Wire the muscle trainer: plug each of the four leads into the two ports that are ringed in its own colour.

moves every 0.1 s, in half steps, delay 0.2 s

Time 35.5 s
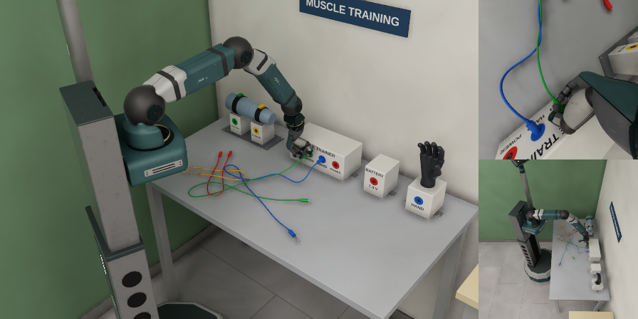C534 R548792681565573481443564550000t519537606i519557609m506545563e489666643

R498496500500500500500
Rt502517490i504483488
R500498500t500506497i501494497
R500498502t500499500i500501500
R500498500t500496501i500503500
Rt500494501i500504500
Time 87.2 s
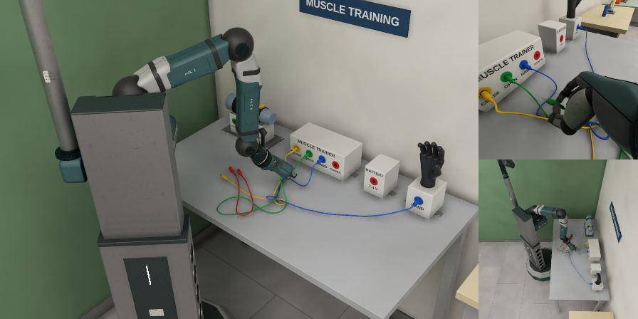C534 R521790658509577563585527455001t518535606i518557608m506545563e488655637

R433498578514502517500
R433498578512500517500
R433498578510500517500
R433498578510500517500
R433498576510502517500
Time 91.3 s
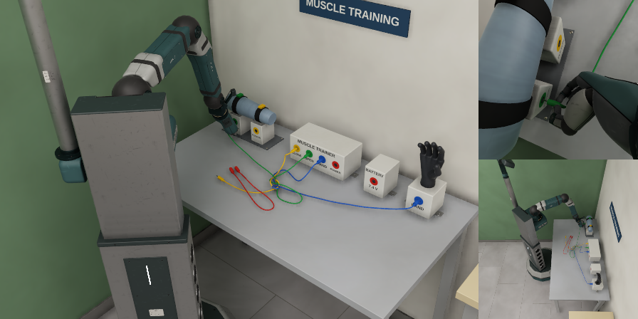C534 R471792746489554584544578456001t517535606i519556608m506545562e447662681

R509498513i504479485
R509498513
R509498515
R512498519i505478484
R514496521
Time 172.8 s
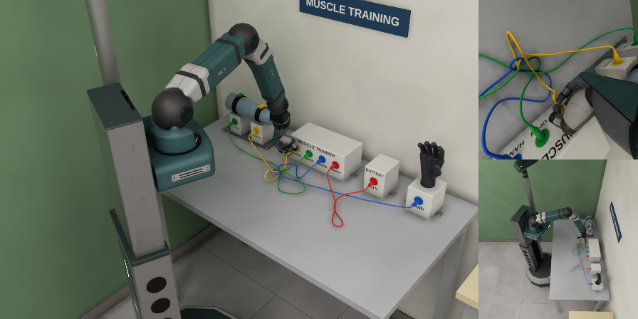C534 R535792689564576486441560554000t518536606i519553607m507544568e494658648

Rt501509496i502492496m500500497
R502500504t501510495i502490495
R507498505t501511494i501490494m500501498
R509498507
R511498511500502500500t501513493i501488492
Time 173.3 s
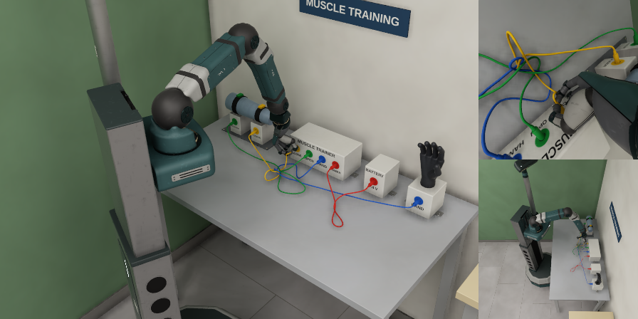C534 R535792689564576486441560554000t518536606i521552608m507544564e494658648

R513496515t501515492i501486491
R516496517t501517490i502484489
Rt501519489i503482487
R513494515t502520487i504481485
Rt502521487i505480485
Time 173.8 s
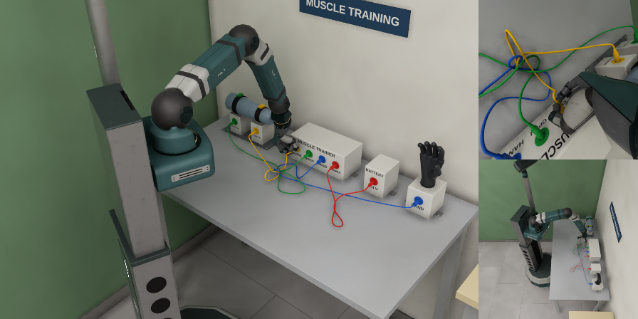C534 R536792690563576485441560554000t519538605i519552608m507545563e494660648

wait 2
R516494519
R518494520
R520494522
R522494522
R522494524
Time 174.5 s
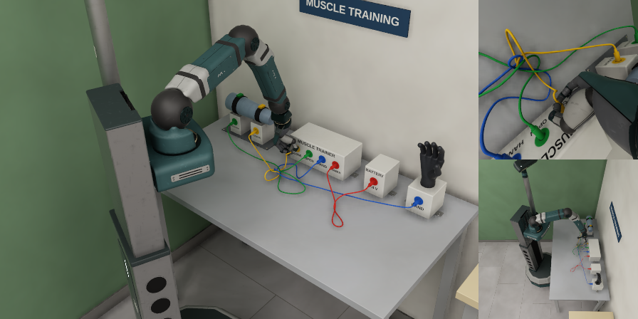C534 R536793690563576485441560553000t519538605i519552607m507545563e494660648

hold
hold
R516494519
R511496515
R509498511
R505498508
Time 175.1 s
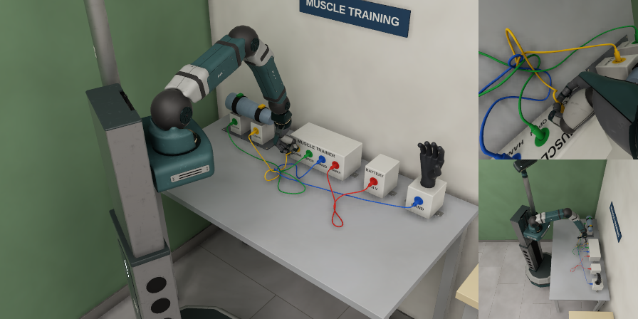C534 R536793690564576485441560553000t520538604i519552607m507545563e494660648

R505498508t501514492i503487491m500500502
R505498508500500500500t499502499i500501498m500499507
Rt499492503i499512500
Rt498491502i498513501m499499509
Rt498490502i498513501
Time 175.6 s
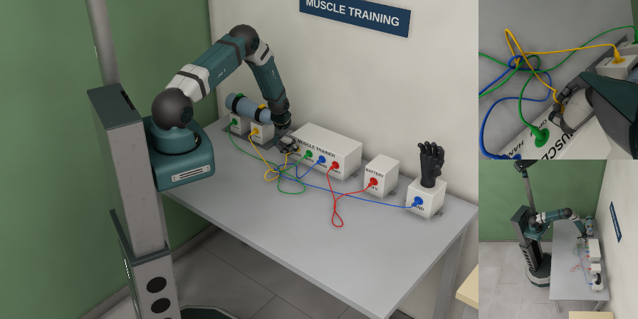C534 R535793690564576486441560554000t519537605i519554607m507544567e494659648

Ri499506501m500500504
Rt500499500i500501500
Rm500500501
R500500498i500498500
hold
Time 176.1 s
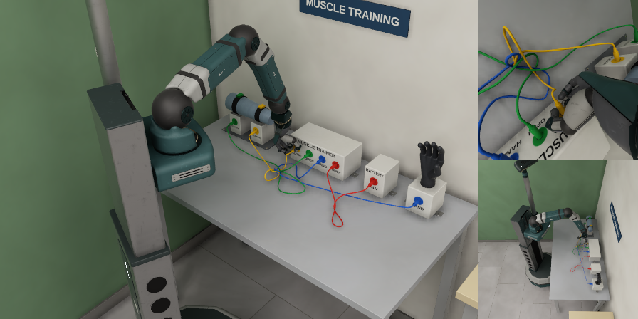C534 R536792691564576486441560554012t517528607i517566608m506543574e494660648

hold
hold
R489482489t499491501i499509500
R478462476
R462440457500498500500
R451424442t499497499
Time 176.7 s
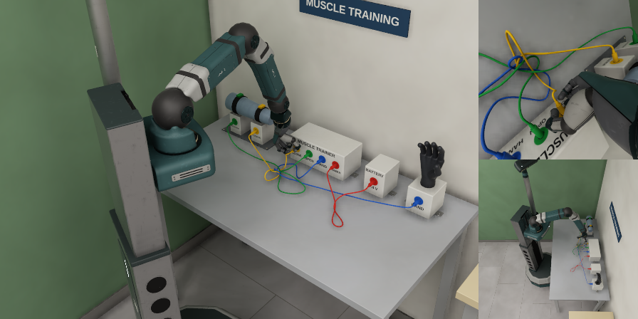C534 R534789688564576486441560554020t517522608i517571608m506543574e493655647

R439416429500498500500
R433416422500498500500
R433422422
R439430429498498500500
R455448446
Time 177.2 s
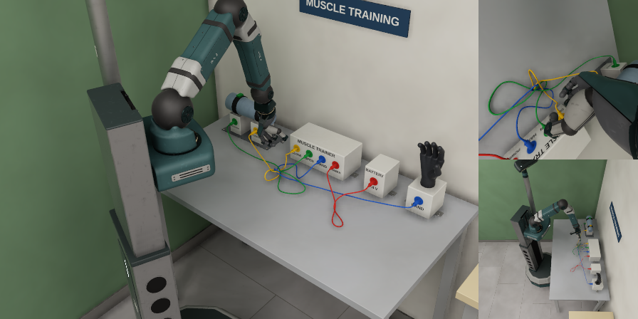C534 R518768671564575488440560553024t516519607i516574608m506543574e484629637

R470464463498498500500
R486482481
hold
hold
hold
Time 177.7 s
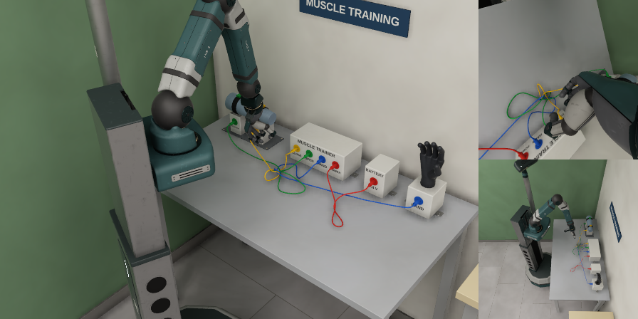C534 R511760663565576489439560552024t516519607i516574608m506543574e479619631

hold
hold
hold
hold
hold
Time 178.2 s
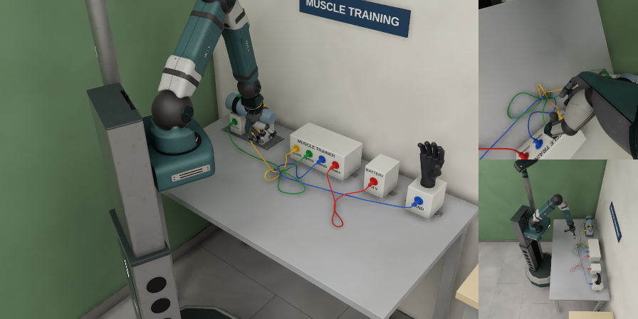C534 R511760663564576488439560552024t516519607i516574608m506543574e479619631

hold
hold
hold
hold
hold
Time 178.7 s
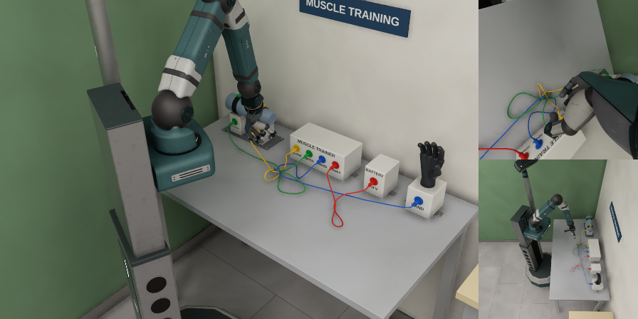C534 R511760663564576488439560552024t516519607i516574608m506543574e479619631

done
